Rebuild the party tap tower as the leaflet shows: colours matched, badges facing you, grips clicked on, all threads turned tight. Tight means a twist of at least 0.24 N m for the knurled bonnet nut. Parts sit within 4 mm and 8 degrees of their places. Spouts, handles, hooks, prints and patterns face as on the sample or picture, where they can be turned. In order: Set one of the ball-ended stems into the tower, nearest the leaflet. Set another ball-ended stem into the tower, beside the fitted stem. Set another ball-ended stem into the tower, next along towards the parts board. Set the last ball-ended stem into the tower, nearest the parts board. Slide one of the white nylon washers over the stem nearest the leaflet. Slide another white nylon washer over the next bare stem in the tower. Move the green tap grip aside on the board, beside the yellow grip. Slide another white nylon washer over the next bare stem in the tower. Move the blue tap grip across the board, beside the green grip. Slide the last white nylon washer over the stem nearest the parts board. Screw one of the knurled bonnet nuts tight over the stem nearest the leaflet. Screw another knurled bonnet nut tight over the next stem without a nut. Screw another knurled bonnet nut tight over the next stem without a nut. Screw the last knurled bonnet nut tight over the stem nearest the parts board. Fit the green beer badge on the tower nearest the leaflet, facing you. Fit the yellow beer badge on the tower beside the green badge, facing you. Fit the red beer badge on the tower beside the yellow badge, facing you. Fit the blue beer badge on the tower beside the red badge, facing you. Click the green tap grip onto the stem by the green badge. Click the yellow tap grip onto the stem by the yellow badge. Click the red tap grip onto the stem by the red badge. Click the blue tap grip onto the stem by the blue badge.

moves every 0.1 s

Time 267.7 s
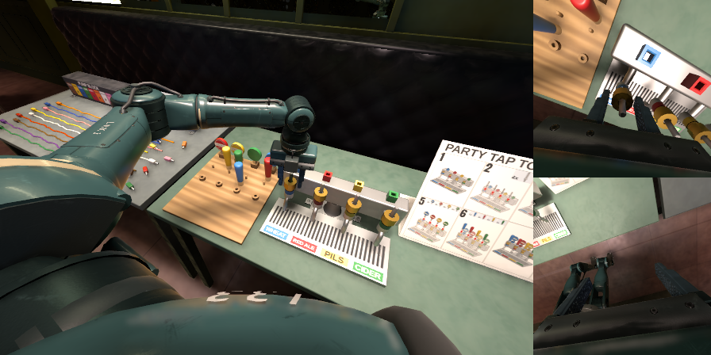C545 R613555244500600500586500449110e613512170 L515613356500600500600500490042e441551341 E532545

L500500500500444500500
L500500500500444500500
L500500500500444500500
L500500500500443500500e501501500
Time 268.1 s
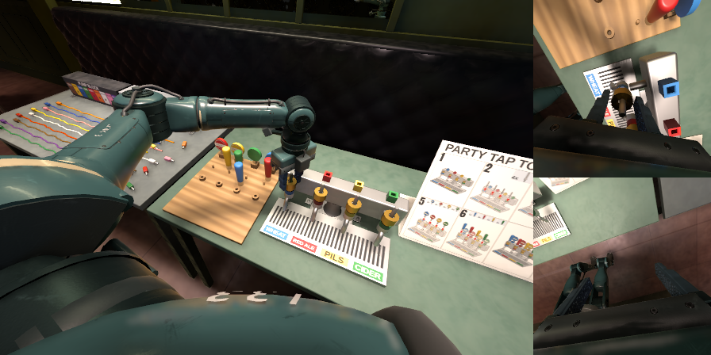C545 R613555244500600500586500449110e613512170 L515613356500600500575500566042e442553341 E532545

L500500500500443500500
L500500500500444500500
L500500500500456500500
L500500500500478500500
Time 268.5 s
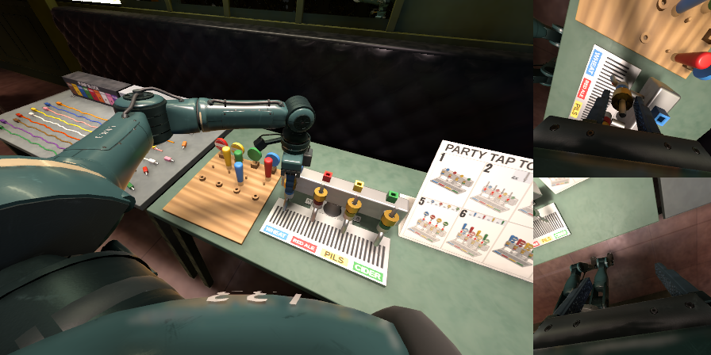C545 R613556244500600500586500449110e613512170 L515613356500600500515500599042e442554341 E532545

L500500500500494500500
hold
L500500500500500500481
hold
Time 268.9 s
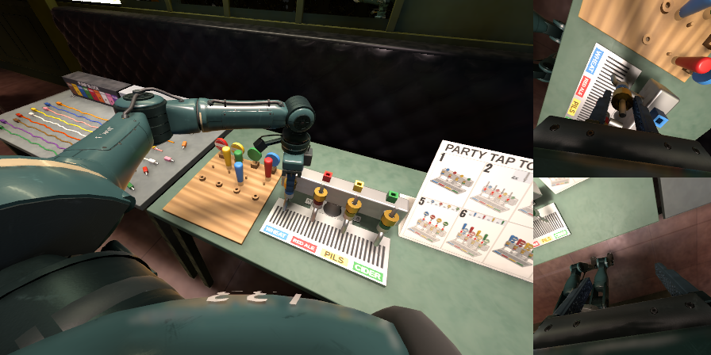C545 R613556244500600500586500449110e613512170 L515613356500600500513500599034e441554340 E532545

hold
L500500500
L500500500500513500500
L500500500500534500500e501495501
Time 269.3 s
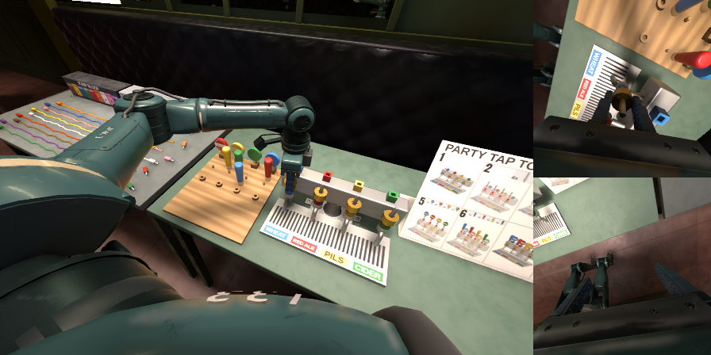C545 R613556244500600500586500449110e613512170 L515613356499600500520500598034e441554341 E532545

L500500500500550500500
L500500500500556500500
L500500500500557500500
L500500500500556500500e501495501
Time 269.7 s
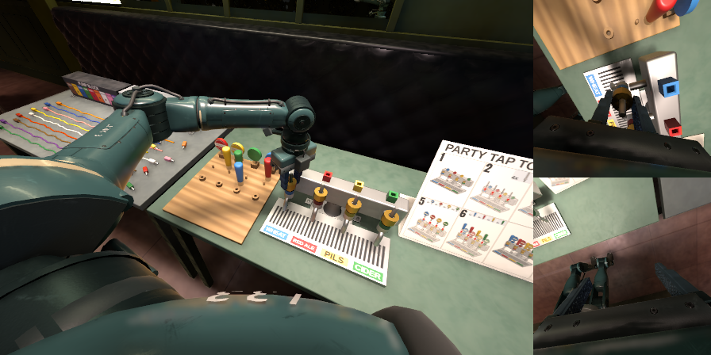C545 R613556244500600500586500449110e613512170 L515613356499600500588500548033e442553341 E532545

L500500500500556500500
L500500500500557500500
L500500500500557500500
L500500500500556500500
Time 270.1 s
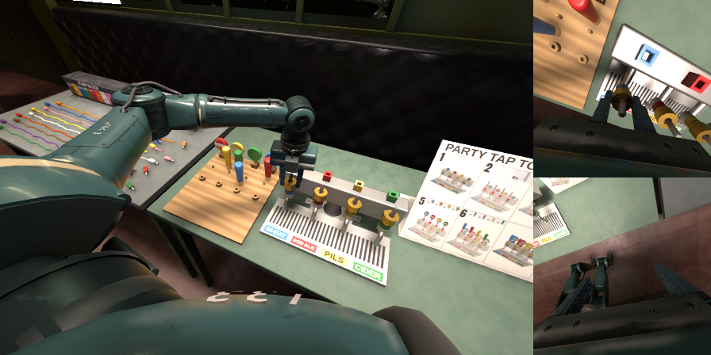C545 R613555244500600500586500449110e613512170 L515613356500600500595500468033e442551341 E532545

L500500500500556500500e501494501
L500500500500557500500
L500500500500557500500
L500499500500556500500
